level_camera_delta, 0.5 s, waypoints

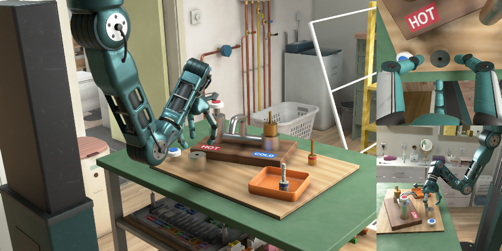R -10 521 1390, 0 100 0, 19 0 -98, 72, tips 0 -44 152, 38 22 153, -38 22 153. Base. Camera 631, -2 32 95, 100 6 0

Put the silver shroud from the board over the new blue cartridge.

R501562498500500500501t500500500i501500500m500500500 B500500500
